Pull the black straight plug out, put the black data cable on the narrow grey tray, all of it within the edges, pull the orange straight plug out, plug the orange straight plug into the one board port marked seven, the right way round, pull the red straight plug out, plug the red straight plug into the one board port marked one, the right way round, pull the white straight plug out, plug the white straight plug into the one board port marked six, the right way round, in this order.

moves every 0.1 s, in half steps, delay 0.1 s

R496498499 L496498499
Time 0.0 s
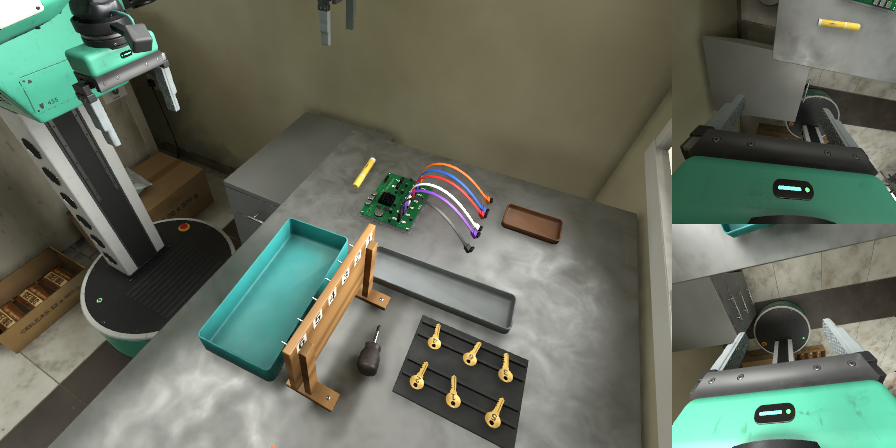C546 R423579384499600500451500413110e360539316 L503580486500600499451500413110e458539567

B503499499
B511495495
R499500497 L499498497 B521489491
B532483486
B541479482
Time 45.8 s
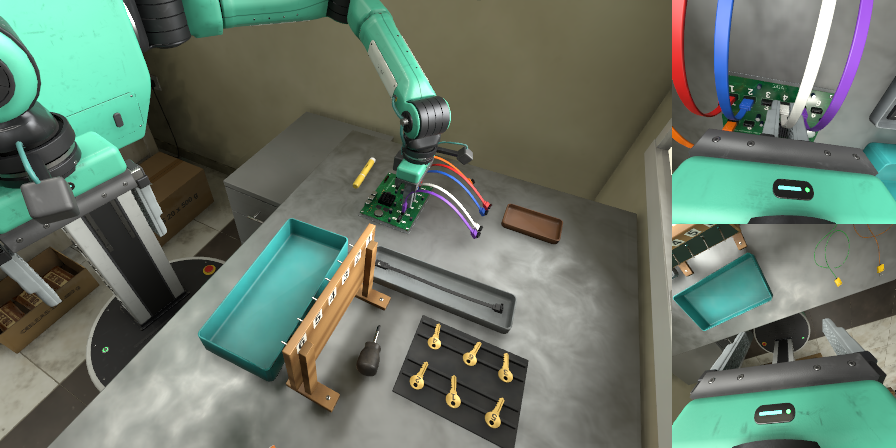C546 R438579313499600500436500423110e365539258 L543644405500600500451500413013e507557486

hold
hold
hold
hold
hold
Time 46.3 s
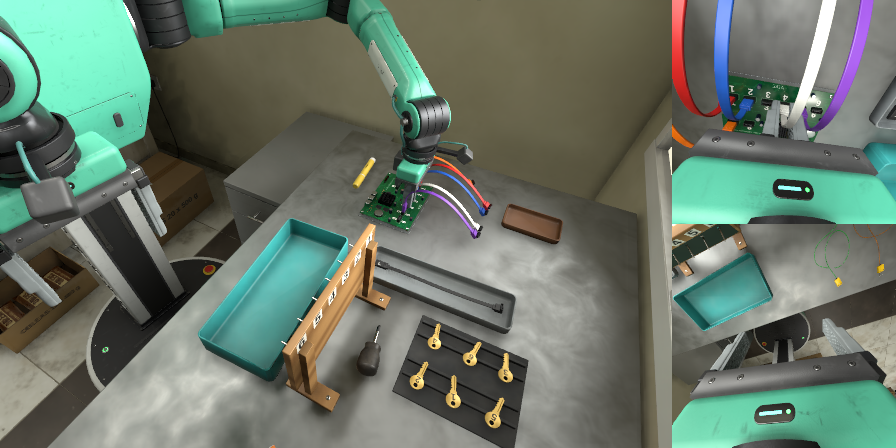C546 R438579313499600500436500423110e365539258 L543644405500600500451500413013e507557486

hold
hold
hold
hold
hold
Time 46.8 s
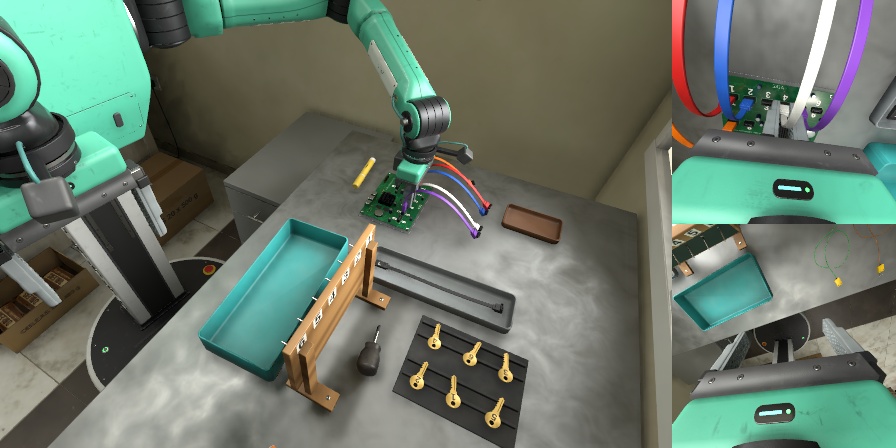C546 R438579313499600500436500423110e365539258 L543644405500600500451500413013e507557486

hold
hold
L497490501
L497484501
L497478501
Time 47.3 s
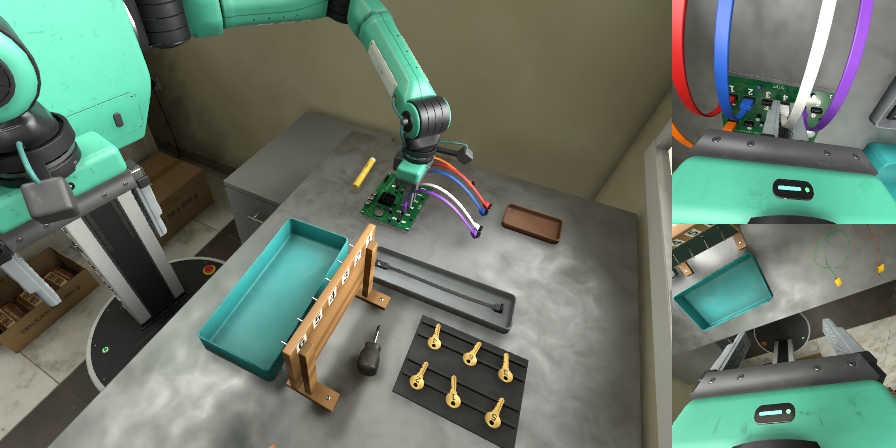C546 R439579313499600500436500423110e365539258 L543644405500600500451500413013e507557486

L497470501
L496454501
L491446501
L486448493
L479454482
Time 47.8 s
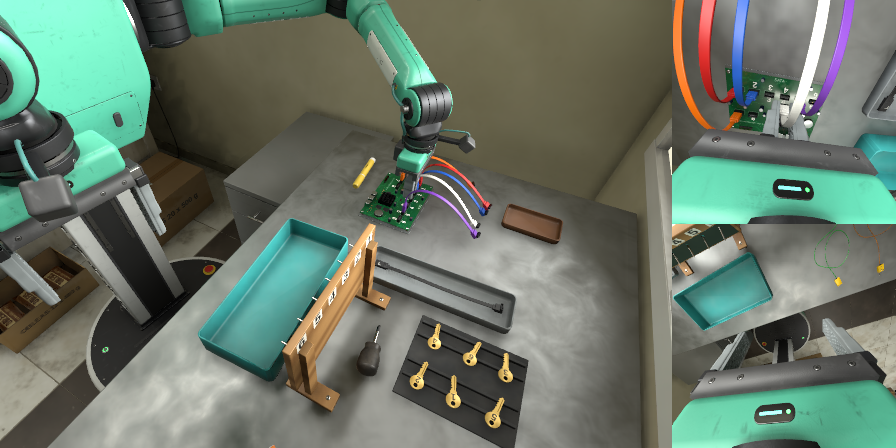C546 R438579314499600500436500423110e365539258 L542636406500600500451500413013e506555488

Re502502501 L471470467e510486478
L469490455
L476508454
L484522461
L495532477
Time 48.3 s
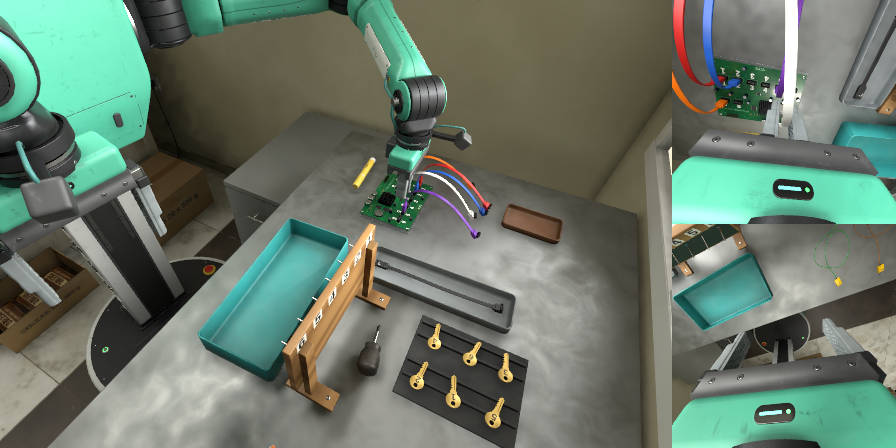C546 R438579313499600500436500423110e365539258 L536631397500600500451500413013e508553484

L501538490
L503536499
L500528500
L498516499
L496506499
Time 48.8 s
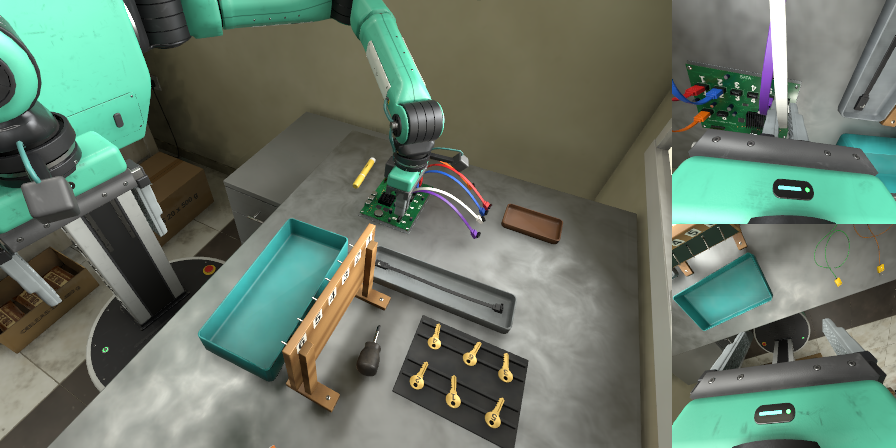C546 R438579313499600500436500423110e365539258 L537640394500600500451500413013e509556479

hold
hold
hold
hold
hold
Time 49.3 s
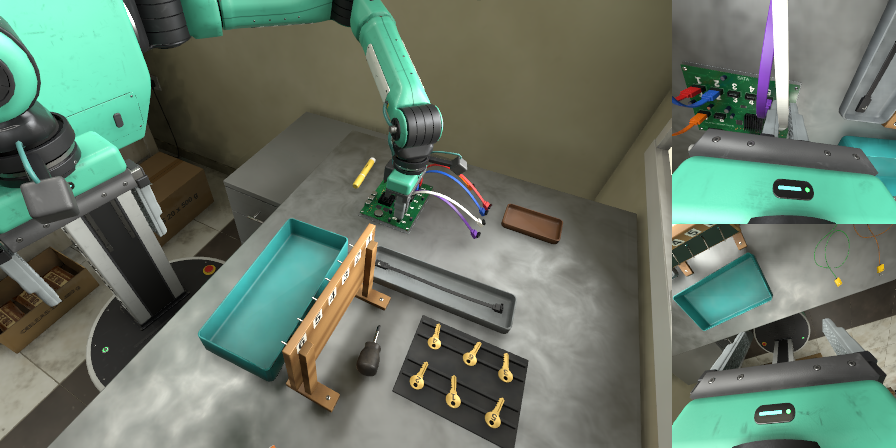C546 R438579313499600500436500423110e365539258 L536641394500600500451500413013e509557479

hold
hold
hold
hold
hold
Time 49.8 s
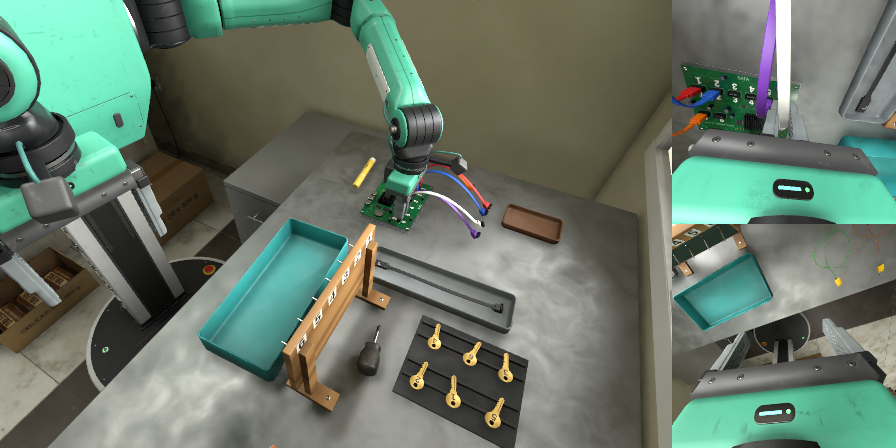C546 R438579313499600500436500423110e365539258 L536641394500600500451500413013e509557479

hold
hold
hold
L497500501
L497504501
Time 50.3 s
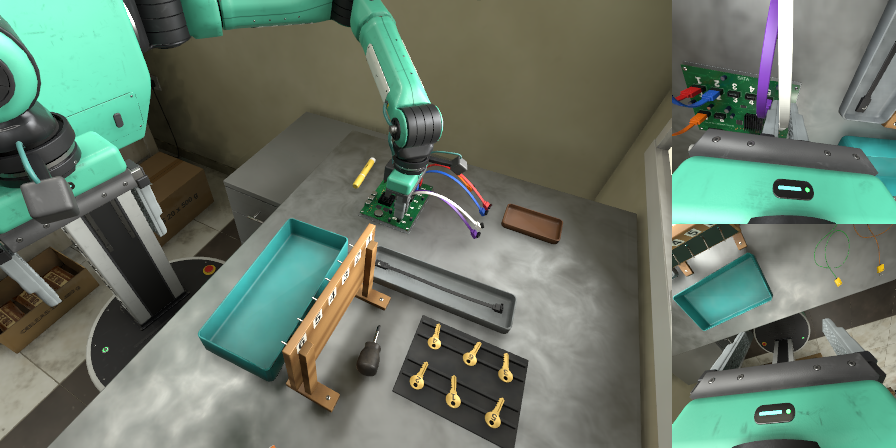C546 R438579313499600500436500423110e365539258 L536641394500600500451500413013e509557479

L497506501
L498508499
L498510499
L498512499
L498516499
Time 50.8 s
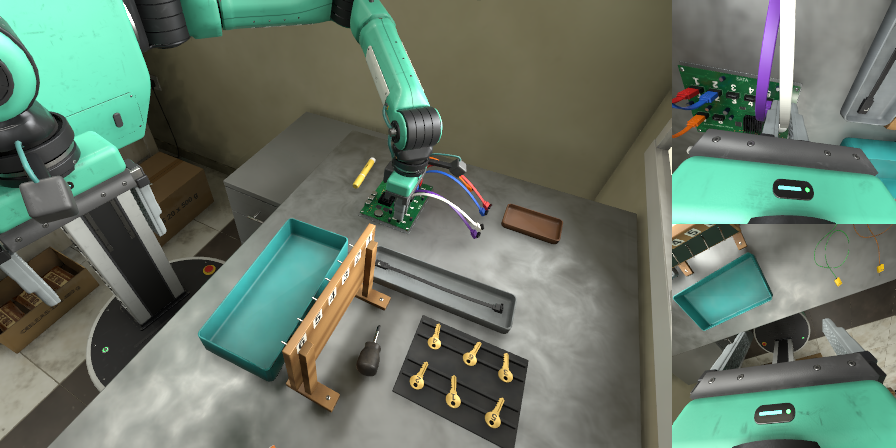C546 R438579313499600500436500423110e365539258 L536643394500600500451500413013e509557478

L497520501
L497520501
L497520501
L497510501
L497504501
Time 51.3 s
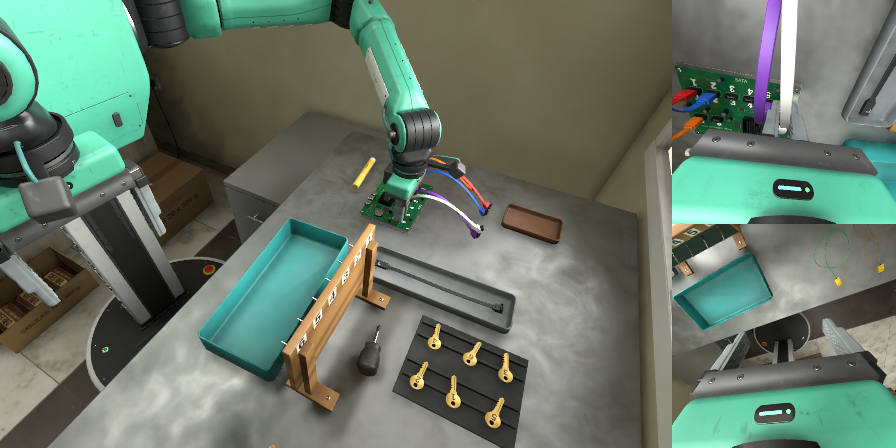C546 R438579313499600500436500423110e365539258 L536644394500600500451500413013e510558478

L497498501
L498494499
L498492499
hold
hold
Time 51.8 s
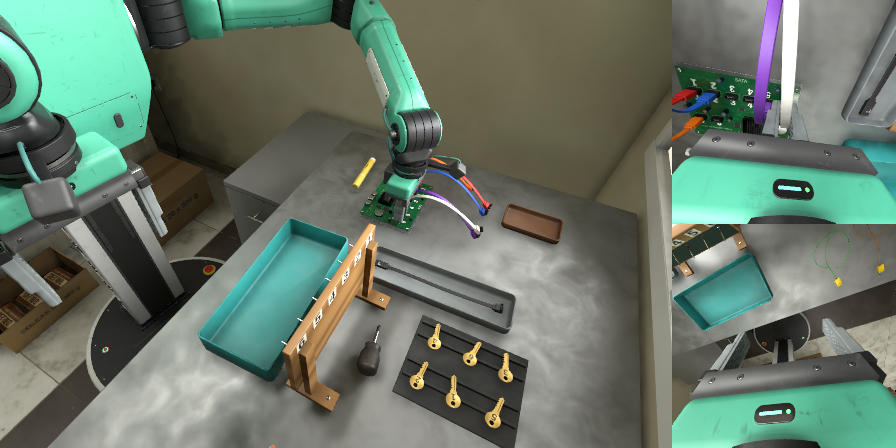C546 R439579313499600500436500423110e365539258 L536644394500600500451500413013e509558478

L498494499499500497510
L498496499498500499503
L497500501500500500500
hold
hold
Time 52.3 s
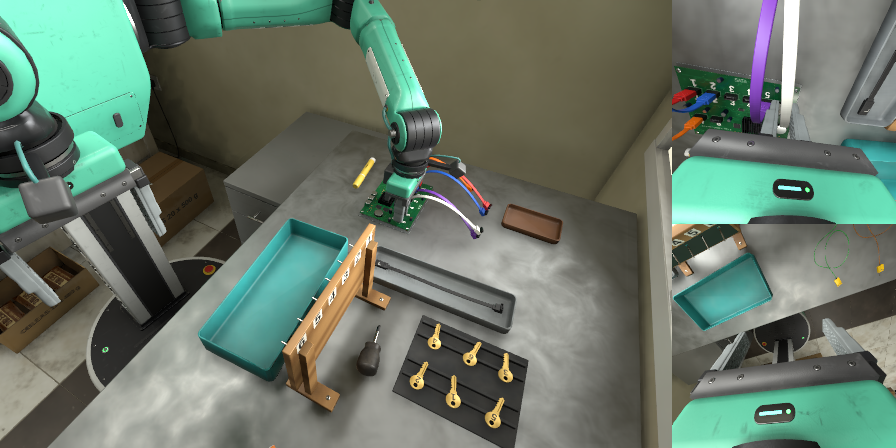C546 R438579313499600500436500423110e365539258 L536644394500600499451499413016e509558479

hold
hold
hold
L498478499e501488496
L498458499
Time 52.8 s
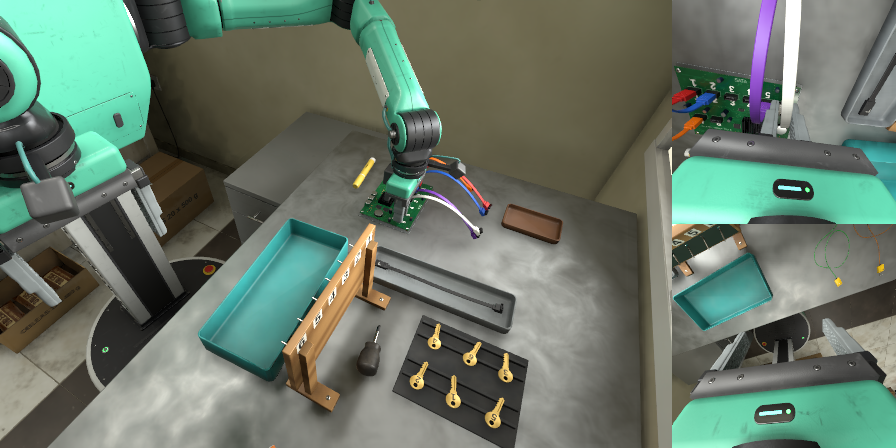C546 R438579313499600500436500423110e365539258 L536644394500600499451499413016e509558479

L498436499
L496426501500500500507
L493412502
L485408507500500500528
L472416514
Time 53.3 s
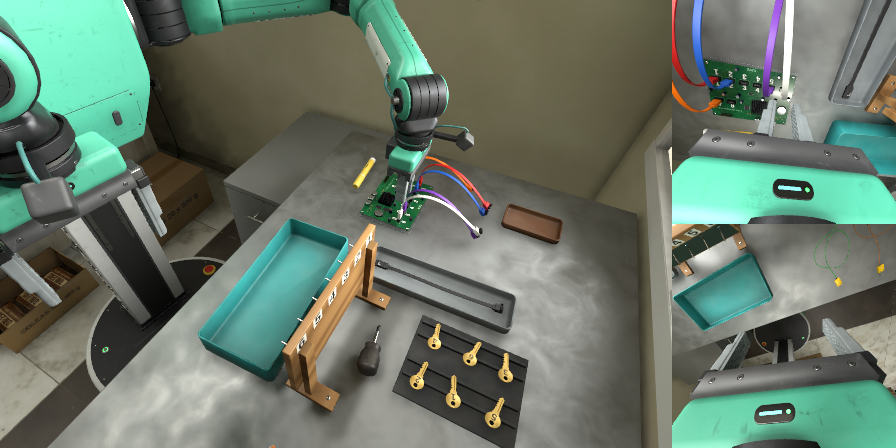C546 R438579313499600500436500423110e365538258 L536626394500600499451499413033e508552482

L464428519502500501511
L467448516e491482520
L475464512e494486513
L485480506500500500500e497490501
Le501496498
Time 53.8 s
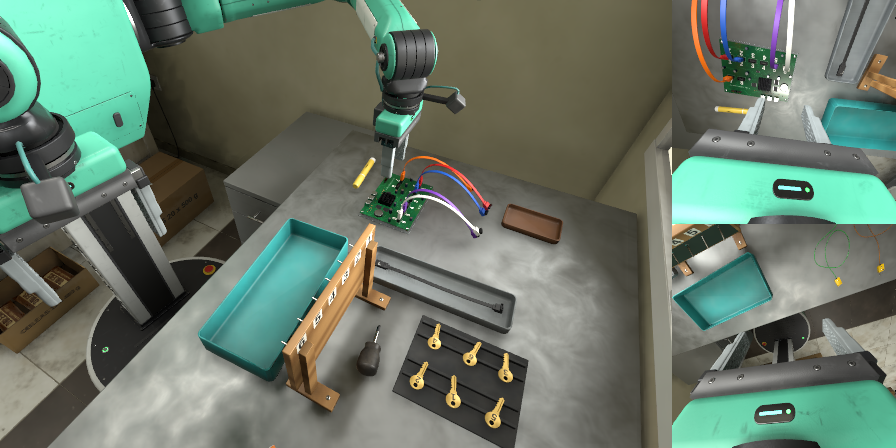C546 R438579313499600500436500423110e365539258 L529611398500600500451500413055e506547488

hold
hold
hold
hold
hold
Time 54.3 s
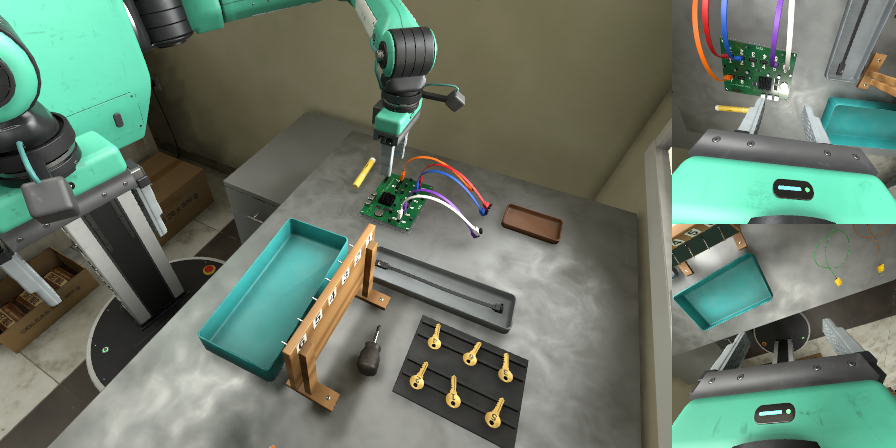C546 R438579313499600500436500423110e365539258 L529611398500600500451500413055e505547489

hold
hold
hold
hold
hold
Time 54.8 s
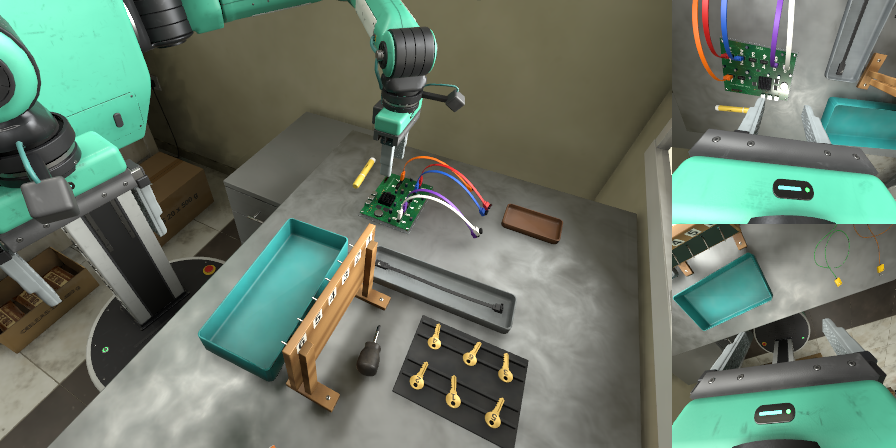C546 R438579313499600500436500423110e365539258 L529611398500600500451500413055e505547489

done
